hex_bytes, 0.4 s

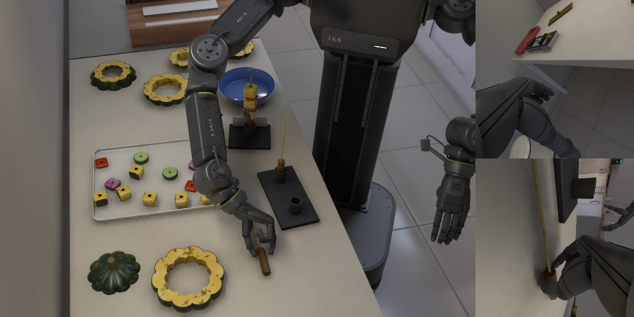R 55 1039 773, 10 70 -70, 97 8 22, 13, tips 13 23 105, 12 62 106, 5 37 62, -8 34 56, -18 32 50. L 439 964 799, 0 100 0, 31 0 95, 81, tips 13 10 103, 18 -89 104, 3 -90 105, -11 -90 102, -24 -88 86. Base. Camera 1850, 0 70 72, 100 0 0

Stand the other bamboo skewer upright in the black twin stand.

7FE7FD7FC800800800FFF80283E80080E7B67FE800800800800800800800800800800800800800800800000800800800800800800800800800800800800800800800800800800
